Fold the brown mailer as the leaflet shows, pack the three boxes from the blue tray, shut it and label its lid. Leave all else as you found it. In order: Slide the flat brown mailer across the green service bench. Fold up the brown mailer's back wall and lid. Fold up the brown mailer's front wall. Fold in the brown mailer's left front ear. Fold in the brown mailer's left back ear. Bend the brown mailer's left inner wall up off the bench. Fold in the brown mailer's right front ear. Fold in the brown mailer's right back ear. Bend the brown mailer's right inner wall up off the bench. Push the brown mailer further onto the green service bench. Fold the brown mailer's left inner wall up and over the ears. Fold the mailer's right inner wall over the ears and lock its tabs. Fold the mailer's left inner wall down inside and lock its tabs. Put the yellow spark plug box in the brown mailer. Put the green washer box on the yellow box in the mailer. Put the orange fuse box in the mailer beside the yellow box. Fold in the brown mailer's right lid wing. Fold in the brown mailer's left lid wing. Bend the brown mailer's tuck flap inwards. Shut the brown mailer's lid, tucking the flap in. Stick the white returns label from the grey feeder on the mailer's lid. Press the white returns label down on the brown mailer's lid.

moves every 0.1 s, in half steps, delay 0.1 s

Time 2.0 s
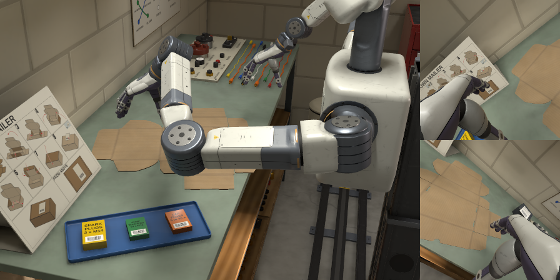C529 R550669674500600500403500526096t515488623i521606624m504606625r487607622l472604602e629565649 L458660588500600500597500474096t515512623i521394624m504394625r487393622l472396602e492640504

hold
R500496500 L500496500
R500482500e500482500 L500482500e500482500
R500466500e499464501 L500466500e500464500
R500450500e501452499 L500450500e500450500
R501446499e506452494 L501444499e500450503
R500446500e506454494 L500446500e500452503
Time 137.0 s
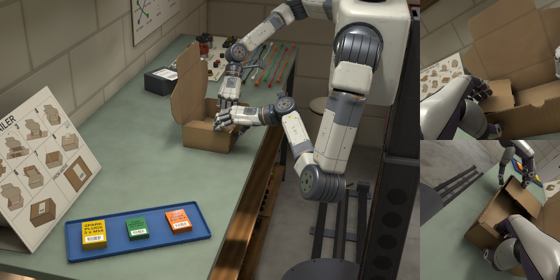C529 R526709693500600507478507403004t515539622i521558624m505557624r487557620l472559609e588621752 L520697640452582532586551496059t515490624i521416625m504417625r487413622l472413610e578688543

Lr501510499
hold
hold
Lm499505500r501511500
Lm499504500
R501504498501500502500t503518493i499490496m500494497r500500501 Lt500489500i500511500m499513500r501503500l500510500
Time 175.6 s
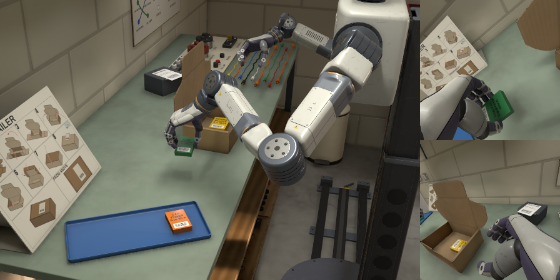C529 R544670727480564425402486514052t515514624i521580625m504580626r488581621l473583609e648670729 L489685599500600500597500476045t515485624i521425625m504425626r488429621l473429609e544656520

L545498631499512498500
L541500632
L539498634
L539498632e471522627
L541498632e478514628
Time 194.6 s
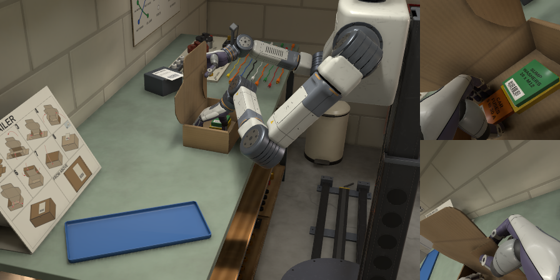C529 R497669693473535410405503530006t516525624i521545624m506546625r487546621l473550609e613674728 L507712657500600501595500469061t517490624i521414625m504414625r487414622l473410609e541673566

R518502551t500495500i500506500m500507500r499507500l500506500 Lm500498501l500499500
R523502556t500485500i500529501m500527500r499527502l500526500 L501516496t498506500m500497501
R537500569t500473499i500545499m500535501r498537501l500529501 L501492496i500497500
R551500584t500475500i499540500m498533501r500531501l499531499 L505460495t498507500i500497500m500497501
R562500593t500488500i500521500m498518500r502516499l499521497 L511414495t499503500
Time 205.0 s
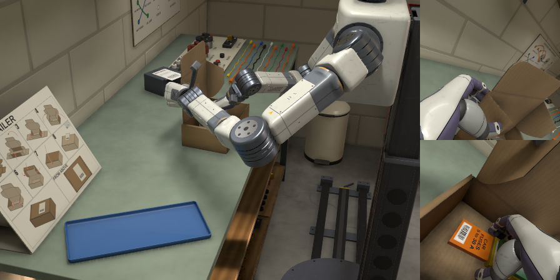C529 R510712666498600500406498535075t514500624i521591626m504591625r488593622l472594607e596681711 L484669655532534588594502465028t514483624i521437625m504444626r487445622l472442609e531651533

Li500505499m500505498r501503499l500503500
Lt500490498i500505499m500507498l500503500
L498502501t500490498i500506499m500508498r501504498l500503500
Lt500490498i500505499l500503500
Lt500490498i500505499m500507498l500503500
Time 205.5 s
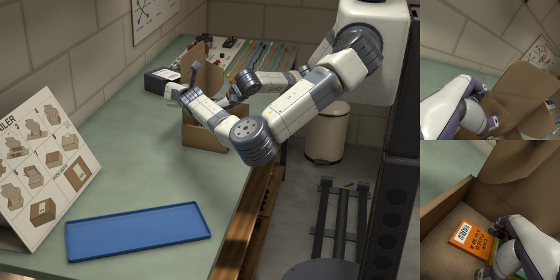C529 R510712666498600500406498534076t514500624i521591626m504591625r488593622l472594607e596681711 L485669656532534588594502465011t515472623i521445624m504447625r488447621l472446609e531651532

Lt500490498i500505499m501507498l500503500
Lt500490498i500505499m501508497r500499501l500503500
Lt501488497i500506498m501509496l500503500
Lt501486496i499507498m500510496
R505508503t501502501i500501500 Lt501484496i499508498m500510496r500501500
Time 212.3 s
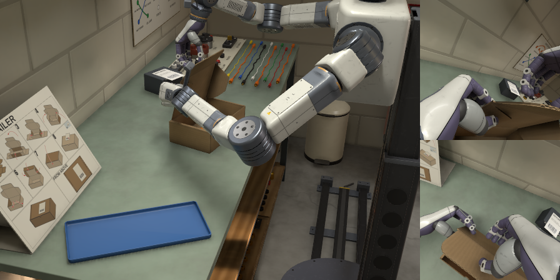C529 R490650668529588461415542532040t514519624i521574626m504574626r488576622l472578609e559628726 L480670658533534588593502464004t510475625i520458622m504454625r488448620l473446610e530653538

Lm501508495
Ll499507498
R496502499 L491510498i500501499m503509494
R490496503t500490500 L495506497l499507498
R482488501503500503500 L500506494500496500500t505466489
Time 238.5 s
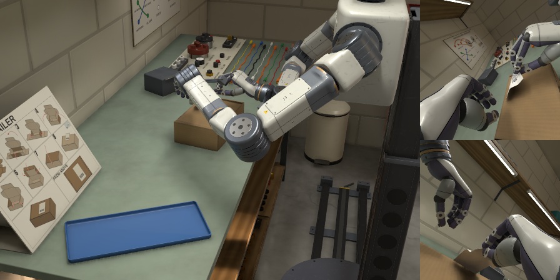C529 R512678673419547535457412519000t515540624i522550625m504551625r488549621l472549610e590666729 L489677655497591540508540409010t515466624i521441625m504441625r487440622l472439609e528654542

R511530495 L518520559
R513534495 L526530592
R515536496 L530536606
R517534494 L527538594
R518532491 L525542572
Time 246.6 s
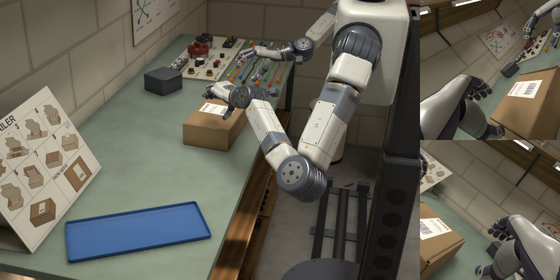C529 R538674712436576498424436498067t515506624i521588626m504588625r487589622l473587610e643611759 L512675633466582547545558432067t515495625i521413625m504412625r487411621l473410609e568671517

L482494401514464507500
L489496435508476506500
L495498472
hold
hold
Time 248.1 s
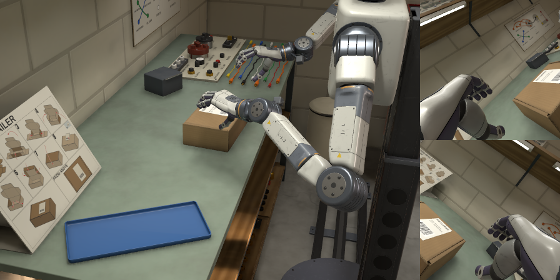C529 R539674711436577498424436498067t515506624i521588626m504588625r487589622l473587610e643611759 L508674617454577545555564446067t515495625i521413625m504412625r487411621l473410609e583671512

hold
hold
hold
hold
hold
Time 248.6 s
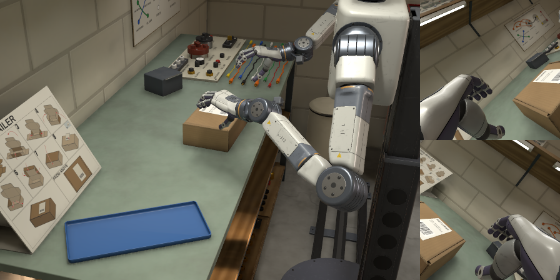C529 R539674711436577498424436498067t515506624i521588626m504588625r487589622l473587610e643611759 L508674617454577545555564446067t515495625i521413625m504412625r487411621l473410609e583671512

done
